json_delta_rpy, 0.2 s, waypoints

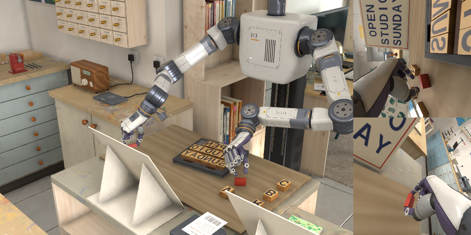R 677 -233 83, -6 -20 -98, 95 -31 1, 22, tips 15 21 124, 15 71 126, 7 44 66, -9 40 59, -21 40 53. L 536 195 67, 29 61 -74, -90 43 0, 13, tips 15 -27 124, 15 -66 125, 7 -44 74, -10 -40 66, -21 -39 60. Base. Camera 1596 930 825, -65 -65 -39, -70 72 -2

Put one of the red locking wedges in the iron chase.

{"right": {"position": {"x": -33.8, "y": 7.6, "z": 0.0}, "rotation": {"roll": 16.0, "pitch": -4.8, "yaw": -15.3}, "grip": 0.07, "thumb": {"thumb_x": 1.0, "thumb_y": 14.0, "thumb_z": -3.0}, "index": {"index_x": 2.0, "index_y": -14.5, "index_z": -3.5}, "middle": {"middle_x": 0.0, "middle_y": 0.0, "middle_z": -3.0}, "ring": {"ring_x": -0.1, "ring_y": 0.6, "ring_z": -1.7}, "little": {"little_x": 0.1, "little_y": 0.9, "little_z": -1.6}}, "left": {"position": {"x": 0.2, "y": 1.6, "z": 0.9}, "rotation": {"roll": -12.4, "pitch": 5.8, "yaw": 20.6}, "grip": 0.10, "thumb": {"thumb_x": 0.0, "thumb_y": -3.0, "thumb_z": -0.6}, "index": {"index_x": -0.1, "index_y": 2.2, "index_z": -0.5}, "middle": {"middle_x": -0.3, "middle_y": -0.1, "middle_z": -0.6}, "ring": {"ring_x": -0.1, "ring_y": -0.1, "ring_z": -0.1}, "little": {"little_x": 0.4, "little_y": 0.0, "little_z": 0.3}}, "base": {"forward": 0.0, "left": -0.1, "turn_left": 0.0}}
